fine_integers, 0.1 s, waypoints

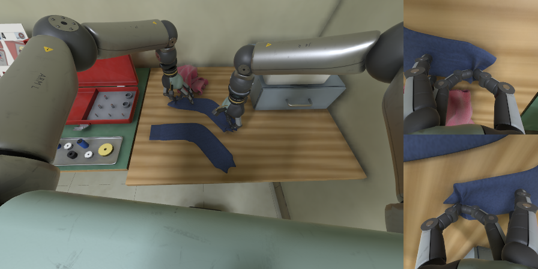R 552 -68 17, 3 2 -100, 78 62 4, 0, tips 0 -23 143, 23 86 142, 0 -12 139, -23 86 142. L 667 194 17, 0 -3 -100, -10 99 -3, 0, tips 0 13 142, 23 -78 145, 0 -3 141, -23 -78 145. Base. Camera 124 8 586, 52 6 -85, 11 -99 0
55182,-6771,1742,13616,28155,508,0,0,-2301,14276,2303,8560,14192,0,-1187,13932,-2303,8565,14190,66709,19390,1723,1541,-31345,451,0,0,1286,14230,2303,-7769,14532,0,-304,14106,-2303,-7767,14499,0,0,0

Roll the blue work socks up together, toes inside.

53194,-6993,5742,13612,28157,534,0,0,385,13078,2303,8201,14381,0,-3923,11333,-2303,8371,14318,64722,19168,5723,1464,-31336,481,0,0,-1280,12787,2303,-7772,14541,0,2821,11874,-2303,-7813,14534,14,-78,-4
